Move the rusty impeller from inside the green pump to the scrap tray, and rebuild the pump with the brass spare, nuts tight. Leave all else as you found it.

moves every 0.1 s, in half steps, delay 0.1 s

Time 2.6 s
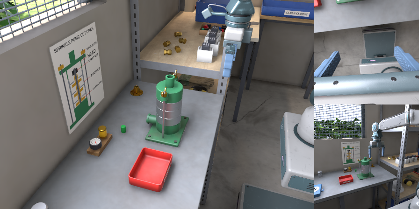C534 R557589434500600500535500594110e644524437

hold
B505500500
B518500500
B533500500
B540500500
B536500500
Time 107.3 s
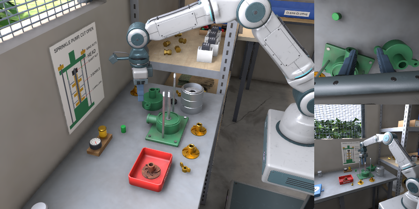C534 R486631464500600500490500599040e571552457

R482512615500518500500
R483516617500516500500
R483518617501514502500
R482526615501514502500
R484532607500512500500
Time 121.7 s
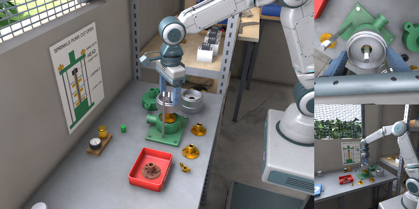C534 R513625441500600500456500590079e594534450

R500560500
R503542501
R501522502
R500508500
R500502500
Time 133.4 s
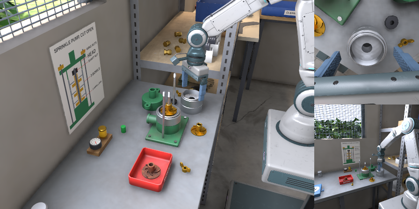C534 R538639474500600500455500589107e607530456

R500530500
R500514500
hold
R500500500
R500500500500500500460
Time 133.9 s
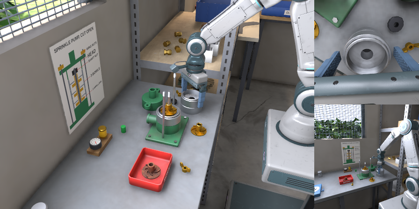C534 R538644474500600500455500589107e604531457

R500500500500500500460
R500500500500500500460
R500500500500500500490
R500500500500500500490
R500500500500500500490
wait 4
R500478500
R500454500
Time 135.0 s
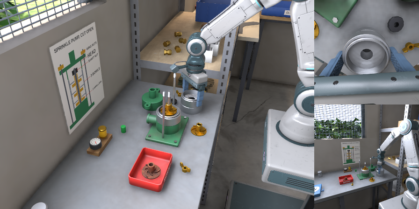C534 R538643474500600500455500589089e605530457

R500422500
R500402500
R500388500
R502386499
R498388497
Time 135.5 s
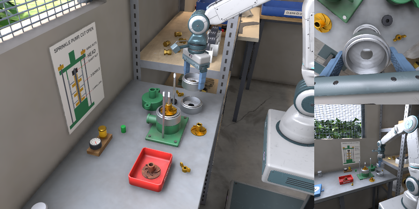C534 R538619474500600500455500589089e616527452

R492390491
R480398472
R467410455
R453430435500502500500
R441452424
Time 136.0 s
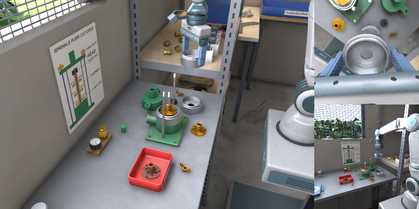C534 R532595466500600500455500589089e617526449

R436476415
R435496414
R437520417
R443536423
R459546445
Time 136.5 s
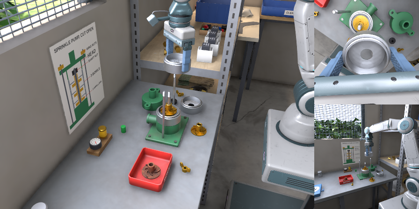C534 R516596445500600501456500590089e603530449

R478542469
R494526490
hold
R500500500
hold
R501502502
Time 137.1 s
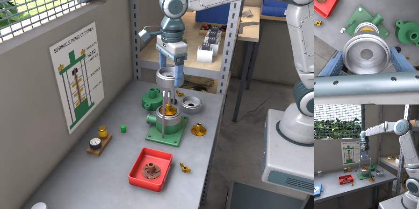C534 R513602441500600500456500590089e599532449

R501516502500502500500
R498532501
R498540501
R500540500
R503538501
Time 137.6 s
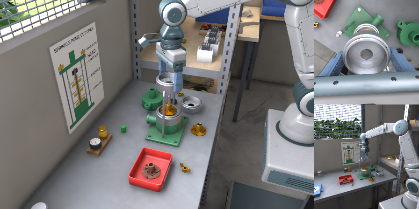C534 R512609441500600500456500590089e598532449

R500540500
R500552500
R500568500
R500572500
R500568500
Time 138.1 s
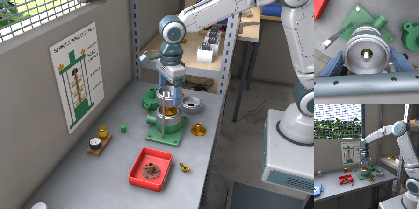C534 R512624441500600500456500590089e594534450

R503552501e481510512
R503534501
R501516502
hold
hold
